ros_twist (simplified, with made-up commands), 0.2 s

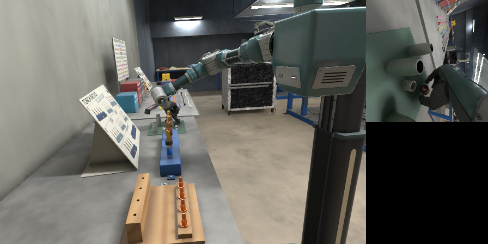R 421 -577 820, -58 -5 -81, 10 -100 -1, 21, tips 15 22 124, 16 72 125, 6 44 74, -10 41 66, -21 39 59. Base. Camera 471 667 1180, -6 -96 -29, -100 8 -5

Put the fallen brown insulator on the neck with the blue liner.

twist: {linear: {x: 0.002, y: 0.004, z: -0.001}, angular: {x: -0.04, y: 0.52, z: 0.03}}
gripper: {position: 0.021}
thumb: {thumb_x: 0.000, thumb_y: 0.000, thumb_z: 0.000}
index: {index_x: 0.000, index_y: 0.000, index_z: 0.000}
middle: {middle_x: 0.000, middle_y: 0.000, middle_z: 0.000}
ring: {ring_x: 0.000, ring_y: 0.000, ring_z: 0.000}
little: {little_x: 0.000, little_y: 0.000, little_z: 0.000}
cmd_vel: {linear: {x: 0.000, y: 0.000}, angular: {z: 0.00}}
